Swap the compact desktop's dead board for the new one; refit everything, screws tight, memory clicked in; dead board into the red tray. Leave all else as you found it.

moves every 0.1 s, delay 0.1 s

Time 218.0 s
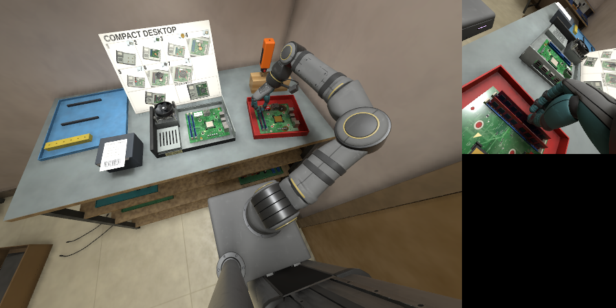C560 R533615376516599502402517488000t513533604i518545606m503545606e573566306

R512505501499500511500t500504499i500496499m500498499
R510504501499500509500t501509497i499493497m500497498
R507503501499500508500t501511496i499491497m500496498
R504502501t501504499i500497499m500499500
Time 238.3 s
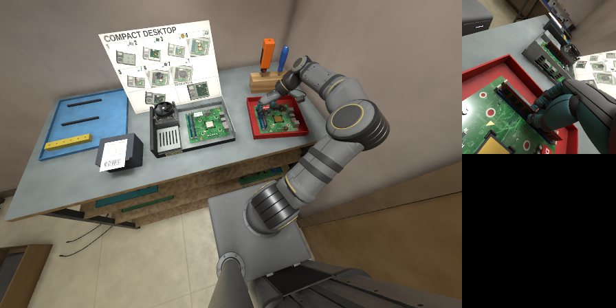C560 R538623377500600500401500489002t513532604i518546606m503546605e568561307

Rt500501500i500497500m500499500
Rt500508497i499495497m500498498
Rt501515493i499491495m500496497
Rt502520491i499488494m501494497
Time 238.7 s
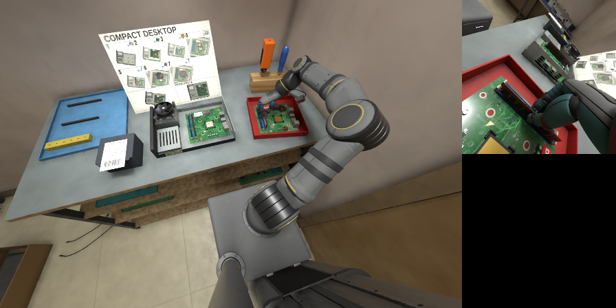C560 R538623377500600500401500489000t513533604i518543606m503544605e568561307

hold
hold
R500498500i496488494
R500496500
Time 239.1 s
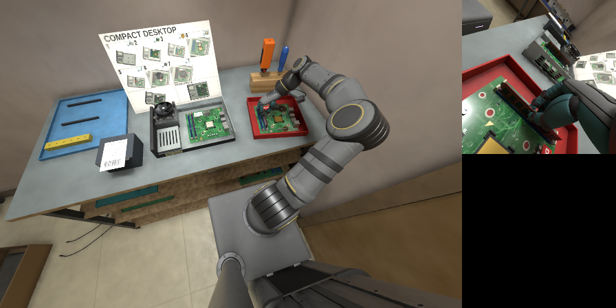C560 R538623377500600500401500489000t514534604i521543605m504544605e568561307

R500490500
R500486500e494495498
R500484500
R500485501
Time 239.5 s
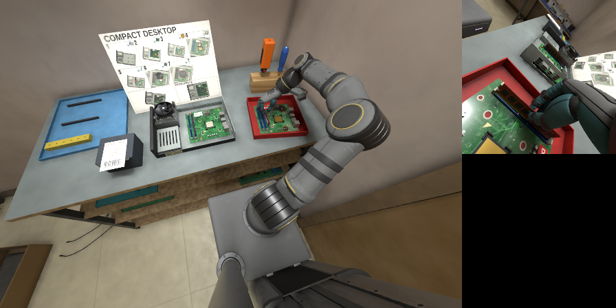C560 R538620377500600500401500489000t514534604i521542605m504544605e567560306

R500490501
hold
R500498500
Rt503518492m499493496
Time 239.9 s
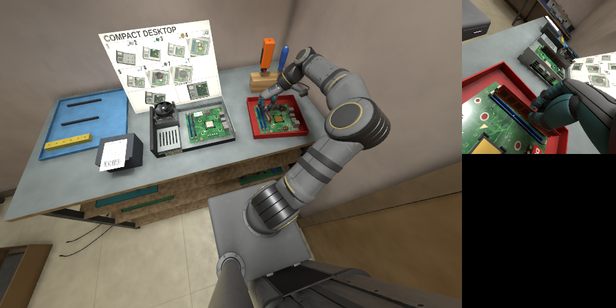C560 R538617377500600500401500489000t513534604i521542604m504545605e566559306

hold
hold
R496488500
R490478499
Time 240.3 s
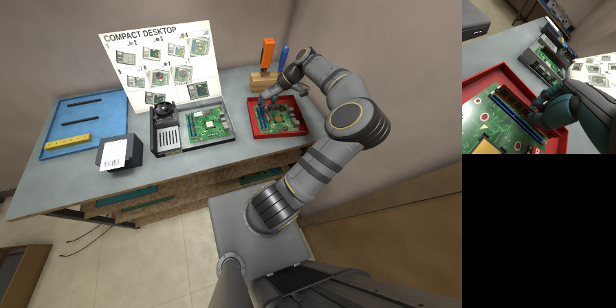C560 R538617377500600500401500489000t514534604i521542605m503544605e566559306

R473475496501500500500
R454481492e482483492
R441486490502499500500e478482491
R436489489i495488494e476483493
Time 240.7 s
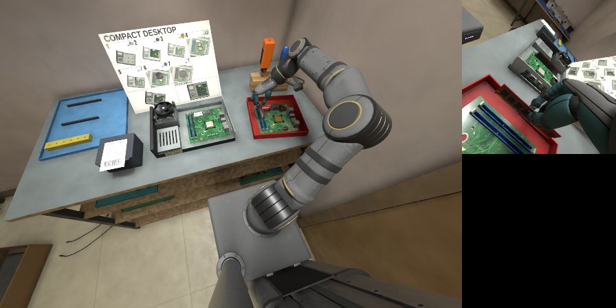C560 R528609375500600501401500489000t514534604i521542604m503544605e563556304

R435489488502499500500
R435490488502499500500
R434489488502498500500
R434489489502498500500e478493501
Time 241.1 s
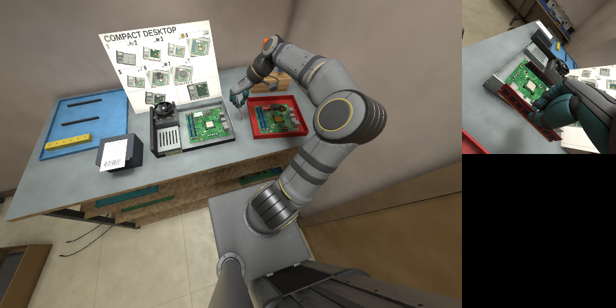C560 R507606372501600503401501488000t513534604i518543605m503544605e555551302

R434489489502499500500e477494502
R434490489502499500500e477496504
R435493489502499501500e478498507
R435497489502499501500
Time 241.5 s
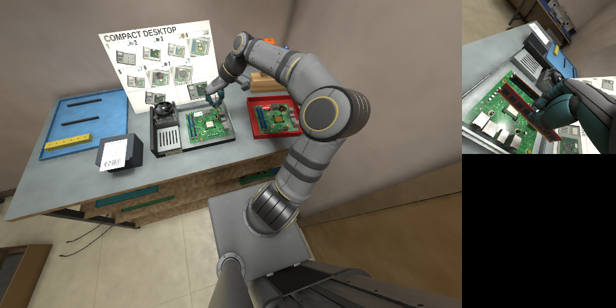C560 R484603368501600505401502486000t513534604i518543605m503544605e547549303

R435505489502499501500
R438513489503499500500
R450524491
R465531494
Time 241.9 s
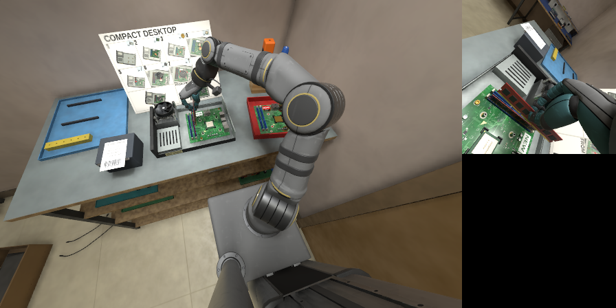C560 R463605364501600508401503485000t513534604i518543605m503544605e540550308

R482531497
R493526500
R499516500
hold
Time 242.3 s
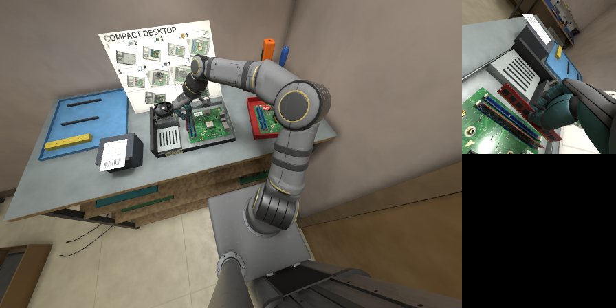C560 R456614363501600509401503485000t513534604i518543605m503544605e537553313

hold
hold
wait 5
R501502500497494499500i498488494m501493496
R501504500494489497500e494512516
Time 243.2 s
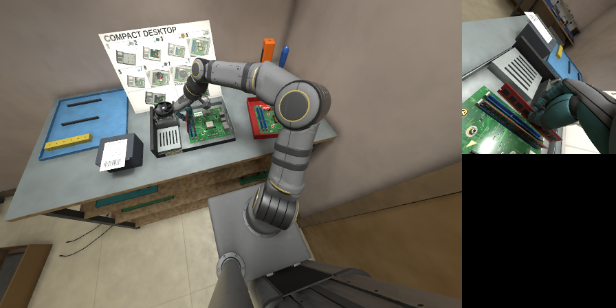C560 R456616363501600509401502485000t513534604i518543605m503544605e538553313

R501505500494489497500
R501503500
hold
hold
